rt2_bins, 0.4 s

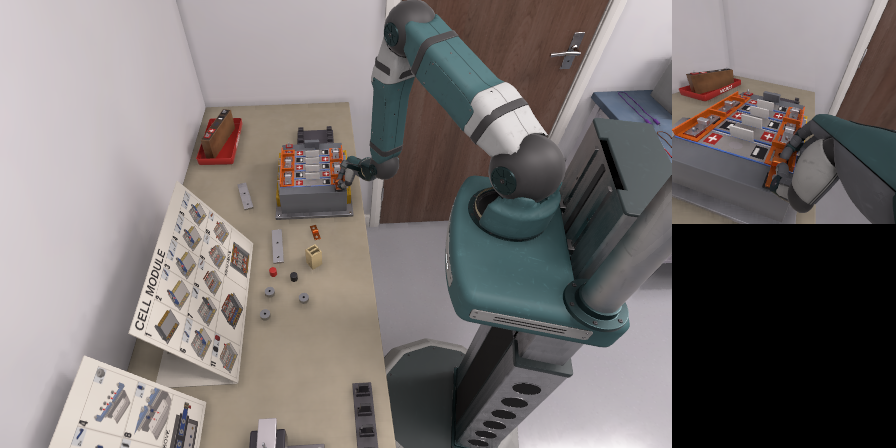R 456 -338 92, 53 10 -84, 18 -98 0, 1, tips 17 35 105, 19 57 109, 6 45 63. Base. Camera 244 579 936, 16 -65 -74, -97 -22 -1

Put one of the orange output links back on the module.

0 127 128 129 128 128 128 236 128 126 128 128 131 128 128 128 128 128 128 128
